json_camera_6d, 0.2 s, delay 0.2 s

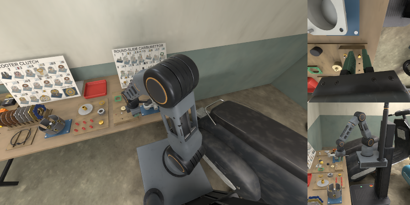R -120 70 694, 0 59 81, 43 73 -53, 20. Base. Head -17 54. Camera 650, 0 -59 -80
{"arm": {"position": [-0.120, 0.070, 0.694], "rotation": [0.901, -0.349, 0.258, 0.434, 0.727, -0.531], "gripper": 0.020}, "base": [0.000, 0.000, 0.000], "head": [-0.295, 0.935]}

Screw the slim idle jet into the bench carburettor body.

{"arm": {"position": [-0.120, 0.077, 0.703], "rotation": [0.901, -0.349, 0.258, 0.434, 0.727, -0.531], "gripper": 0.020}, "base": [0.000, 0.000, 0.000], "head": [-0.294, 0.935]}
